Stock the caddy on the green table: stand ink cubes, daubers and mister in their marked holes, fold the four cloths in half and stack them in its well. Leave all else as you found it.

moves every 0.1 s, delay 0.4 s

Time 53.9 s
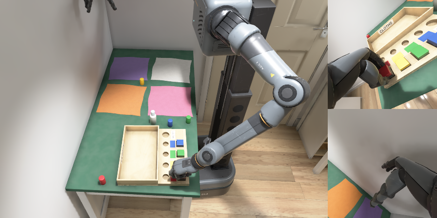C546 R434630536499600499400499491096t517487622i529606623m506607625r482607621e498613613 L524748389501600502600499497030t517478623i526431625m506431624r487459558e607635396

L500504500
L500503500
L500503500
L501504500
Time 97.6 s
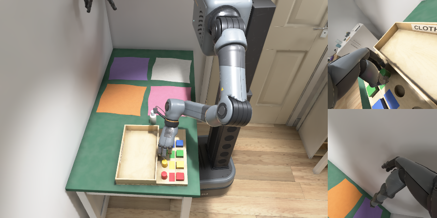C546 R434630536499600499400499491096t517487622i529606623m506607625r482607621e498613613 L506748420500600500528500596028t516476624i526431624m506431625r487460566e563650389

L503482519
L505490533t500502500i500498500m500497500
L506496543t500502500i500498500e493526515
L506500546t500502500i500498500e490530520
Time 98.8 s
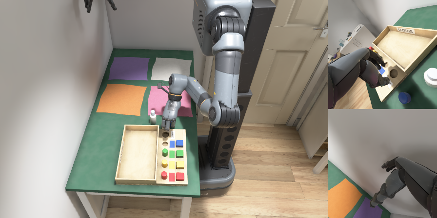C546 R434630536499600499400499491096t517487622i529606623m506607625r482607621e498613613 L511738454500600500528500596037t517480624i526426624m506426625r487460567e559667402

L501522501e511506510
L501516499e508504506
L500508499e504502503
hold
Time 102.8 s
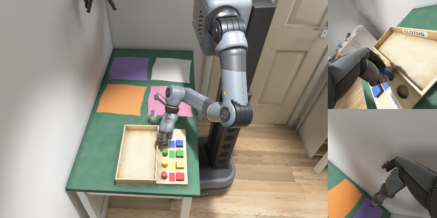C546 R434630536499600499400499491096t517487622i529606623m506607625r482607621e498613613 L506742435500600500529500596020t516471624i525435624m506434625r487459560e568660395

hold
L500500501499500500500
L500501501
L501501502498500499500
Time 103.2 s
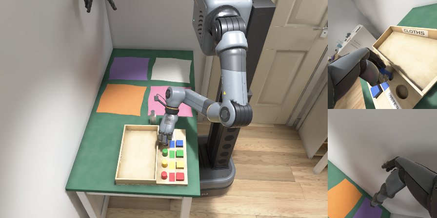C546 R434630536499600499400499491096t517487622i529606623m506607625r482607621e498613613 L506743435499600500529500596020t517471623i525435624m506434625r487459560e568660396

L501501503497500499500
L500501502497500500500
L500502502497500500500
L500502502497500500500
L500503501
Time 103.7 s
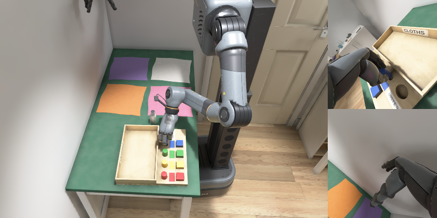C546 R434630536499600499400499491096t517487622i529606623m506607625r482607621e498613613 L506743435500600498529502596020t517471623i525435624m506434625r487459560e567661397

L500504500
L500504500
L500504500
L500504500
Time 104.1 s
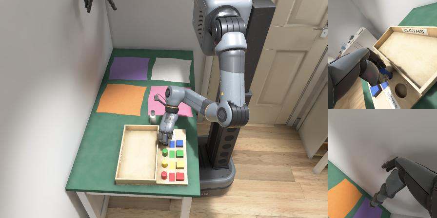C546 R434630536499600499400499491096t517487622i529606623m506607625r482607621e498613613 L507744436500600493529506596020t517471623i525435624m506434625r487459560e566664399

L500504500e496500500
L501504500t499497499i500502499
L501504499
L500504500
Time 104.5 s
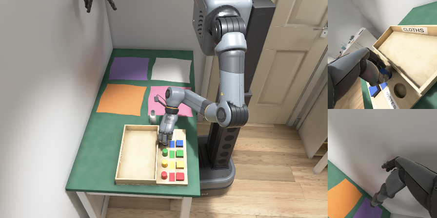C546 R434630536499600499400499491096t517487622i529606623m506607625r482607621e498613613 L507745436500600493528507596020t517471623i525435624m506434625r487459560e566664399

L500503500
L500502500
hold
hold
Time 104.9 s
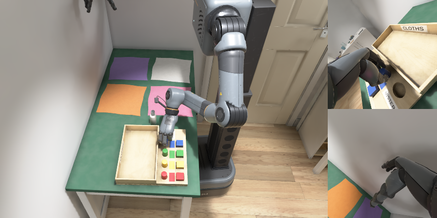C546 R434630536499600499400499491096t517487622i529606623m506607625r482607621e498613613 L507748436500600493529507596020t516471623i525435624m506435625r487459560e565665400

Li500501500
Lt500499500i500501500m500501500
Lt500501500i500499500m500499500
Lt500502500m500498500
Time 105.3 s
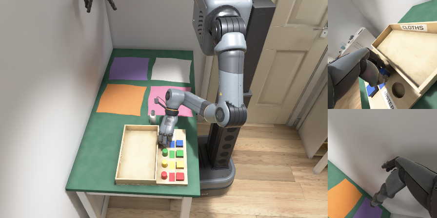C546 R434630536499600499400499491096t517487622i529606623m506607625r482607621e498613613 L507748436500600493529507596020t516471623i525435624m506435625r487459560e565665400

Lt500502500i500498500m500498500
Lt500503500i500497500m500497500
L500500501t500503500i500496500m500496500r500500501
Lt500503500r500501504
L500500500i500498501r500501505
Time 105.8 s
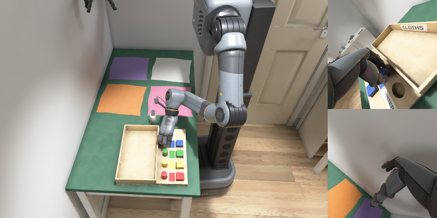C546 R434630536499600499400499491096t517487622i529606623m506607625r482607621e498613613 L507748436500600493529507596022t516472623i525435624m506433625r487459560e565665400

Lt501502500r500501505
Li500499501r500500503
hold
hold
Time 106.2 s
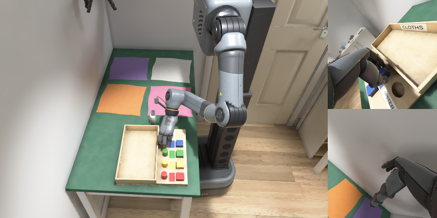C546 R434630536499600499400499491096t517487622i529606623m506607625r482607621e498613613 L507749436500600493529507596029t516476623i526431624m506429625r487459561e565665400

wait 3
L500494501
L500487501
L500480500
L500475501i500499500
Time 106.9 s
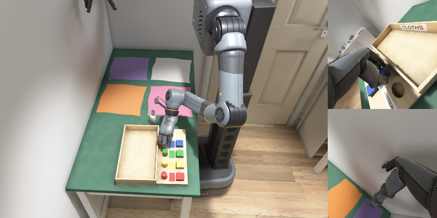C546 R434630536499600499400499491096t517487622i529606623m506607625r482607621e498613613 L507749436500600493529507596032t517477623i526429625m506429625r487460566e565665400

L499475506500503499500
L496478510500506499500t500502501i500498500m500498500e494495495
L494486512500510500500e492495495
L494493513501514500500t500502500i500498500m500498500e493494495
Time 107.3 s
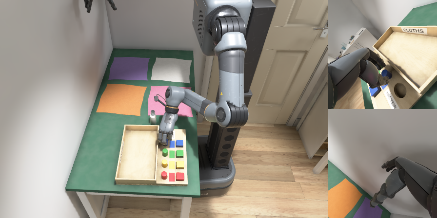C546 R434630536499600499400499491096t517487622i529606623m506607625r482607621e498613613 L506745436500600493528507596032t517477623i526429625m506429625r487460566e566664399

L494496514501516499500e493495496
L494496516501516499500t500501500m500499500e492497497
L493496517501515500500t500502500i500499500m500498500e492498498
L493497517501515500500t500502500i500498500e492497498
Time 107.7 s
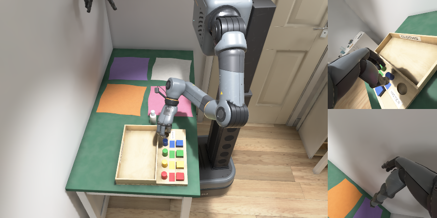C546 R434630536499600499400499491096t517487622i529606623m506607625r482607621e498613613 L505734440500600493537506593035t517479624i526427625m506427625r487460566e564661397

L493497517501516500500t500502500m500498500e492497498
L493497517502516499500e492497497
L493496517502515499500t500502500i500498500m500498500e491496498
L493496517501515500500
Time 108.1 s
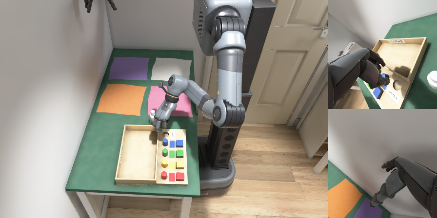C546 R434630536499600499400499491096t517487622i529606623m506607625r482607621e498613613 L502733446500600494558505582038t517480624i526426625m506426625r487460566e561660395

L493496517501516500500t500502500i500498500m500498500
L493497517501516499500t500502500
L493496517501515499500t500502500i500498500m500498500
L493496517502515500500t500502500
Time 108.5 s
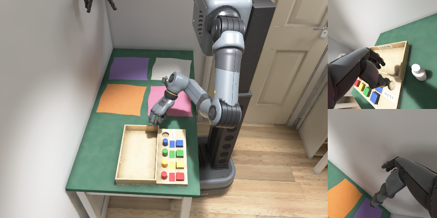C546 R434630536499600499400499491096t517487622i529606623m506607625r482607621e498613613 L499731454499600496575503566042t517482624i526424625m506424625r487460566e557659395

L493496517502516500500t500502500i500498500m500498500
L493497516501516499500t500502500e488495498
L494497515501515499500t500502500i500498500m500498500e488494497
L495499514502514500500t500502500e490494498
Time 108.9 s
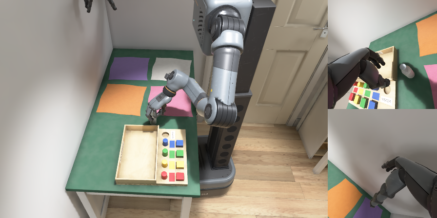C546 R434630536499600499400499491096t517487622i529606623m506607625r482607621e498613613 L496730462499600497589502546046t517484624i526422625m506422625r487460566e553658395

L494504513501513500500t500502500i500498500m500498500
L495511511501510499500
L497519507501505500500
L499524503
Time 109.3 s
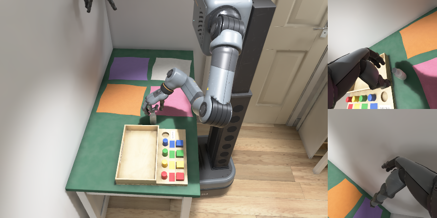C546 R434630536499600499400499491096t517487622i529606623m506607625r482607621e498613613 L493728469500600498597501524050t516487624i527420625m506420625r487460566e549656394

L501522501500500500500
L501516500
L500508499
L500502500
